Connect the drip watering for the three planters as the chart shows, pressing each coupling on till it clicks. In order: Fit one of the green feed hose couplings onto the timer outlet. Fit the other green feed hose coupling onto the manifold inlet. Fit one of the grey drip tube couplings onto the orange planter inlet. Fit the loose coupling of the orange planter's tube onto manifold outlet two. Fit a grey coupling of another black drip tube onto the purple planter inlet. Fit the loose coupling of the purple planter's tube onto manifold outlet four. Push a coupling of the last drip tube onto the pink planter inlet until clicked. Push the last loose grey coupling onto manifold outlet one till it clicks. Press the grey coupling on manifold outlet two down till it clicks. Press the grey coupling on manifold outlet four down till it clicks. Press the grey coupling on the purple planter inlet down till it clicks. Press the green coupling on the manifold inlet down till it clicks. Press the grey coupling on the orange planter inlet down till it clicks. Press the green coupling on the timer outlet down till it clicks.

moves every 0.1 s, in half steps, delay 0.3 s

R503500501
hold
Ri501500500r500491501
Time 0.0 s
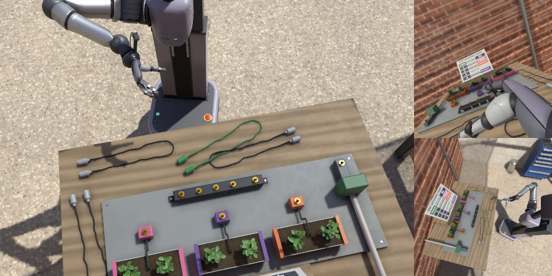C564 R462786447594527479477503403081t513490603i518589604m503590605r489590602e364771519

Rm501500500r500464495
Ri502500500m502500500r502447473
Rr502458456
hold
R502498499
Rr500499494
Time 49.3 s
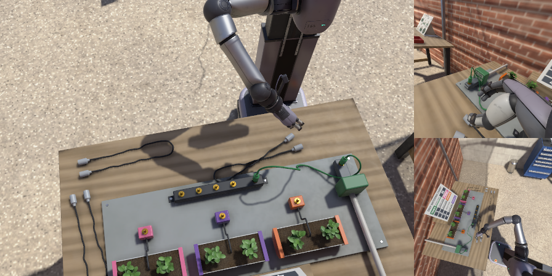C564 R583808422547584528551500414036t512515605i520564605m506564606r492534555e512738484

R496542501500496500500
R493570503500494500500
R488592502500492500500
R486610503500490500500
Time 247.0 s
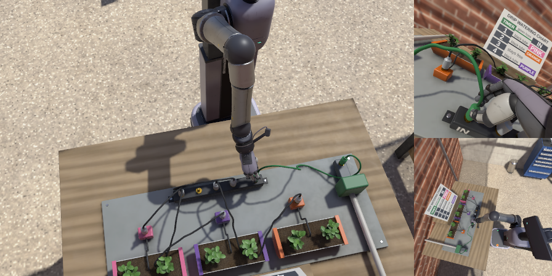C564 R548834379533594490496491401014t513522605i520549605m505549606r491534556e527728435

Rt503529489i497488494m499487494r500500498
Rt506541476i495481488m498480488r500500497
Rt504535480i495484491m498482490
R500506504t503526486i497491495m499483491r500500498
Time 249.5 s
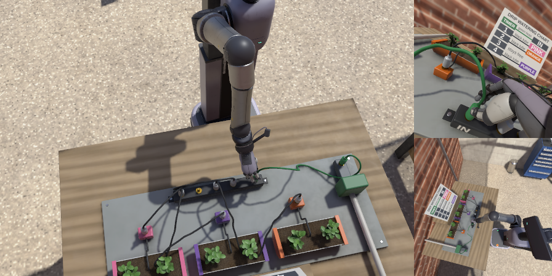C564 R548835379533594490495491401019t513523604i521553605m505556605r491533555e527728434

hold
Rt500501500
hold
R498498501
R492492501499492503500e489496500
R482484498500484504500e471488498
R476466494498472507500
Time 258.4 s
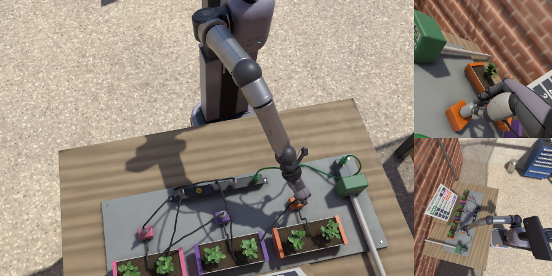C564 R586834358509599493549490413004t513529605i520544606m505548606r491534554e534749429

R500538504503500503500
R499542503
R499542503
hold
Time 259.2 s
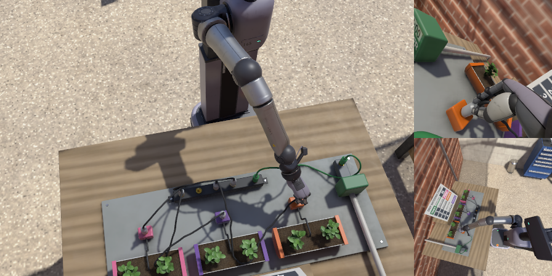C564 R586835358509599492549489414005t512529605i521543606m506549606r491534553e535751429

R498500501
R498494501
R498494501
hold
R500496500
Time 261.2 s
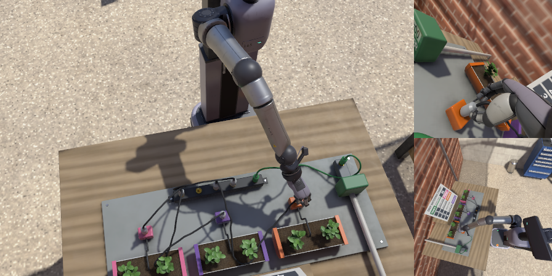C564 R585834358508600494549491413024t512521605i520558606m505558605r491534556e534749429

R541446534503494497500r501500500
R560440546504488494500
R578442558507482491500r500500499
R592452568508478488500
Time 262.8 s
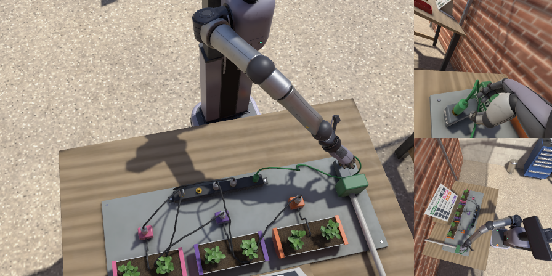C564 R628831392522597511572492431028t512519605i520560606m505560605r492534555e545752435

hold
R501500504
hold
hold
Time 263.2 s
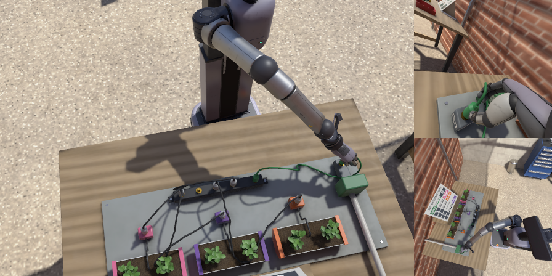C564 R631834395522597511572491431028t512519605i520560606m505560605r492534555e548755437

hold
Rt500503500i500497500m500497500
Rt501509498i500495499m500496499
Rt500502500i500497500m500498500
Ri500499500m500499500
Rt500501500i500496500m500497500
Rt500504500i500494500m500495500
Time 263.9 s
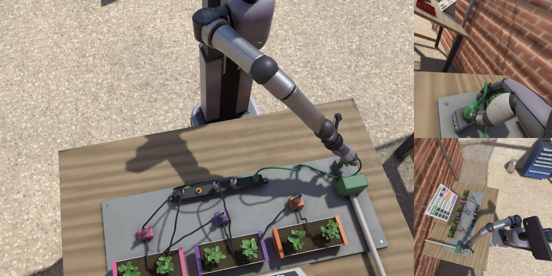C564 R631834395523597511572491432023t513522604i520557606m505557605r492534555e548755437

Ri500494500
Rt500504500i500494500m500496500
Rt500499500i500494500m500495500
R501500502i500494500m500495500
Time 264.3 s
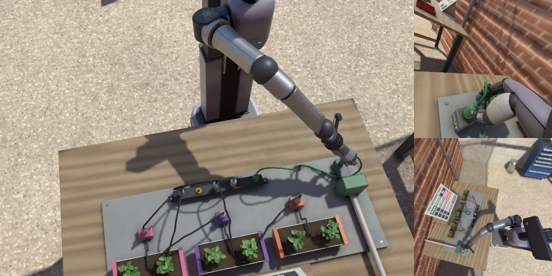C564 R631834395523597511572491432015t513525604i520552606m505553605r492534555e548755437

Ri500493499m500495500
Ri500493499m500495500
Rt500502500i500498499m500499500
Rt500510498i498496498m500497498
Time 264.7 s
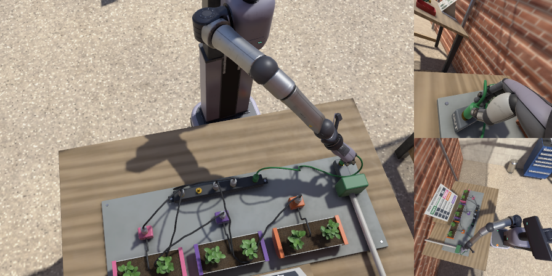C564 R631834395523597511572491431010t513525604i520546606m505548605r492534555e548755437

Ri498495498m500496498r500500499
R499506503t501511497r500500498
R499512503
R499520503t501511498
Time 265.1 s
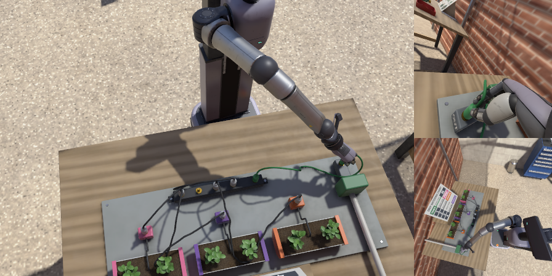C564 R631834395523597511572491431007t513524605i520542605m505546605r492534555e549755437

R501526504
R501532504
R502538506
R502542506
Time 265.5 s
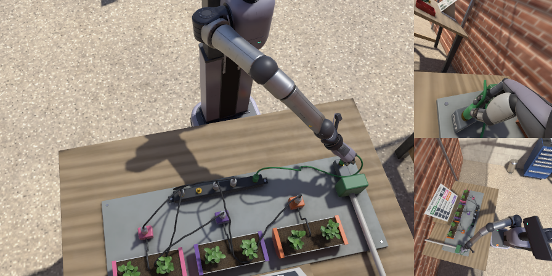C564 R631834395523597511572490431007t513524605i520541605m506546605r492534553e549755437

R501542504
hold
hold
R500540506
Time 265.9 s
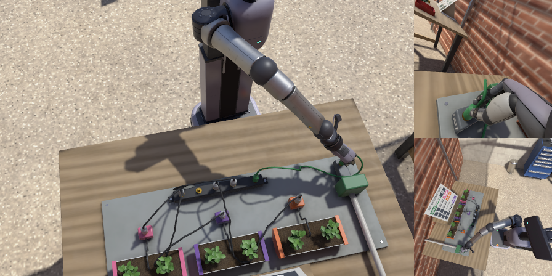C564 R632835395524597510572489431007t513524605i520541605m506546605r492534553e549757437

hold
hold
R498524507
R498508505
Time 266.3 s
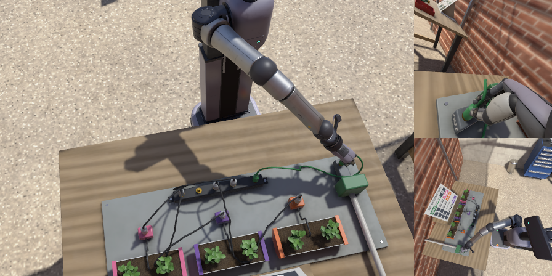C564 R632835395524596510572489431007t513524605i520542605m506546605r492534553e549758437

R498500505
R498492505i499495498m499495498
R498492505t500506498i500500499m499499499
Rt500499499i501510501m500507499r500500501
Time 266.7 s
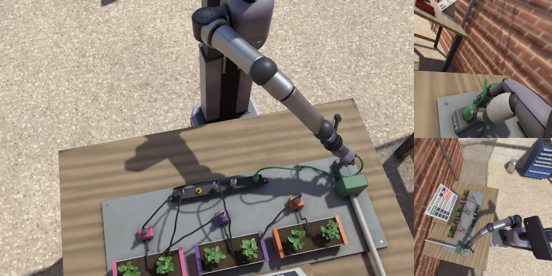C564 R632835395523597511572490431007t513525605i520543606m506547606r492534553e549758437

Rt500494500i500514500m500512500r500500502
R499494503t500493500i500516500m500512501
Rt500495500i499517497m500507500
Ri499508498
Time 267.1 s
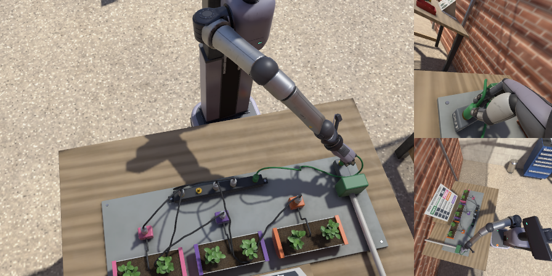C564 R631835395522597512572491432011t513525604i521546607m505550605r492534554e549756437

Ri500501499
hold
Ri500498501
hold
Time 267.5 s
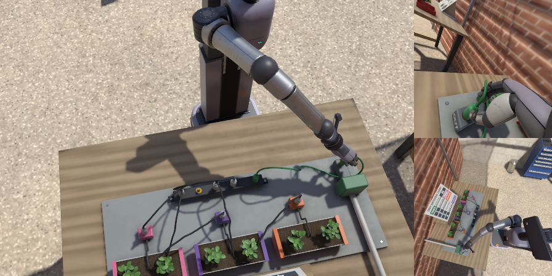C564 R631834395523597511572491432029t513519604i520562605m505560605r492534555e549755437

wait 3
Re506498504
hold
Re511492513
hold
Re516494513
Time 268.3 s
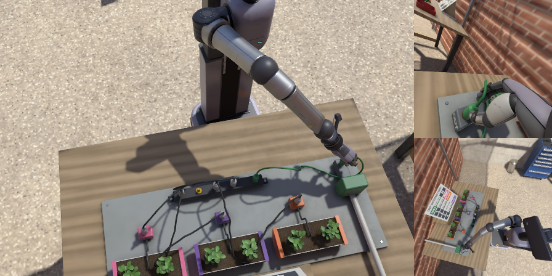C564 R631834395523597511572491431028t513519604i520560606m505560605r492534555e549755437

R497496499
R490490491
R478480487500502500500
R458468490500508500500
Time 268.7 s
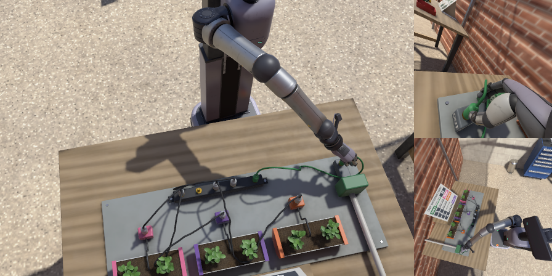C564 R631834396523597511572491432028t513519604i520560606m505560605r492534555e550754438

R438456506502514499500
R419446535502524499500
R403444560502532499500
R388446570502538499500e478364560
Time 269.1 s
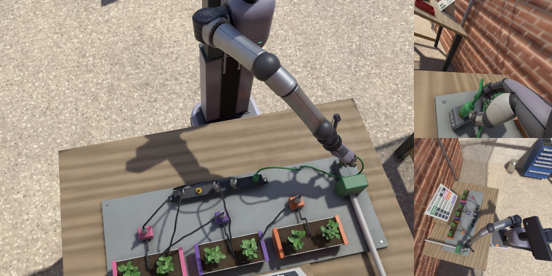C564 R629832394523597511572491431028t513519604i520560606m505560605r492534555e549751438

R377456566502544499500e468380557
R367468550503546501500e459402545
R362478537504550500500
R359488524504552500500
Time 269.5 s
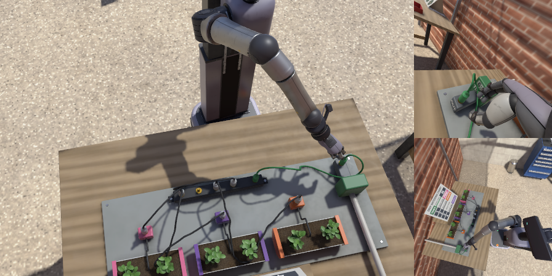C564 R616824400525596509562491422028t513519604i520560606m505560605r492534555e546733443

R356494516504552500500
R357498512504552500500
R356498510504552499500
R357500507502554499500
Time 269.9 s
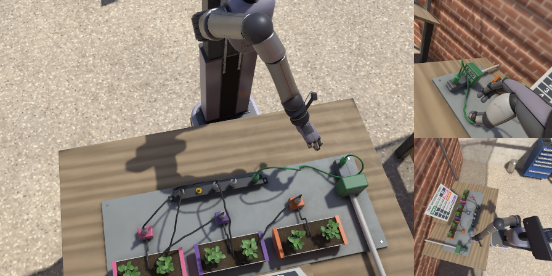C564 R597820407527596504540492409028t513519604i520560606m505560605r492534555e539719449

R358500505502552499500
R361502501503552501500
R366500495504550500500
R368502490504548500500
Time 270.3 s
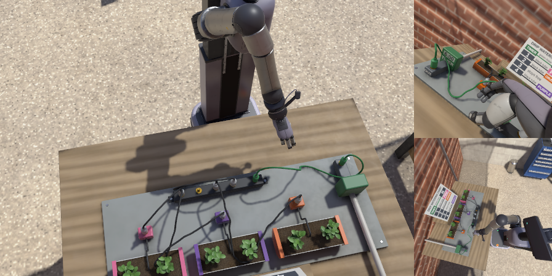C564 R575820408528596498514494401028t513519604i520560606m505560605r492534555e533713451

R371502487504548499500
R372504484502546499500
R372506484502546499500
R374506484503546501500e462498489
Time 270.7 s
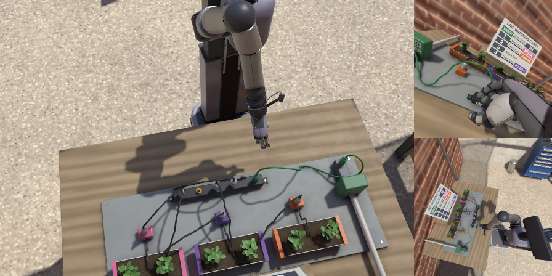C564 R554820407527596492488496401028t513519604i520560606m505560605r492534555e526710450

R374506484503546501500e464498490
R376504483502546499500e462500491
R376504483502546499500
R378504484502544499500
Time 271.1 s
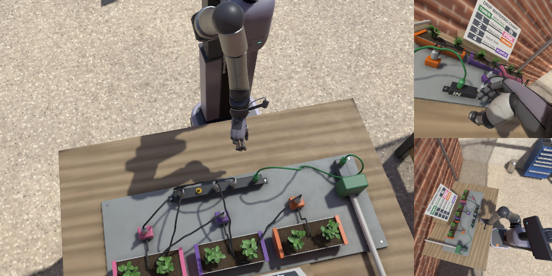C564 R535821404526596487464497407028t513519604i520560606m505560605r492534555e518709448

R387504485502540499500
R410502489503532501500
R437500492503524501500
R464500496
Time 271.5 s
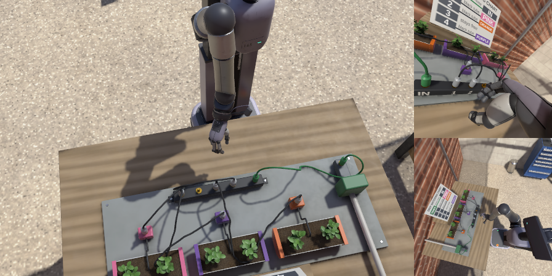C564 R516822401523596483443499418028t513519604i520560606m505560605r492534555e511709446

hold
hold
hold
hold
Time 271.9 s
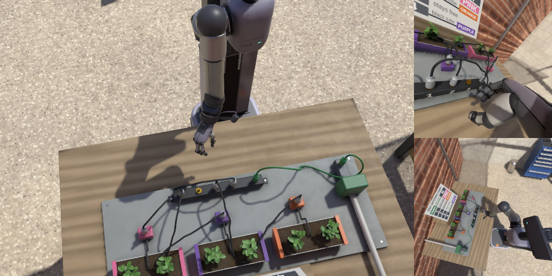C564 R504822399520596481432500427028t513519604i520560606m505560605r492534555e507710446

hold
hold
hold
R503498501
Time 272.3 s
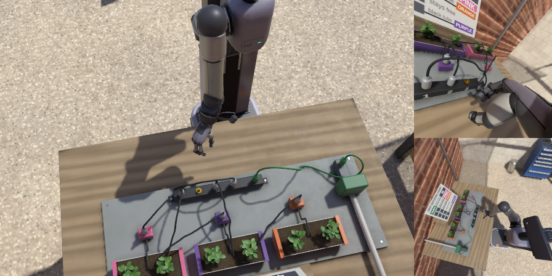C564 R503822399520596481431500428028t513519604i520560606m505560605r492534555e507710445

hold
hold
hold
hold
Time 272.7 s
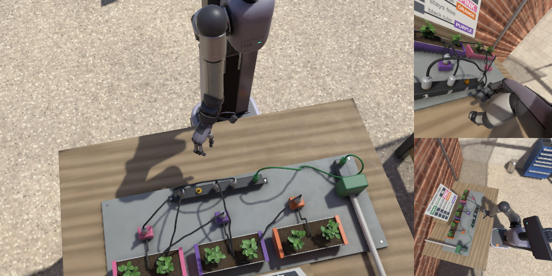C564 R503822399520596481431500428028t513519604i520560606m505560605r492534555e507710445

hold
R503498501
done
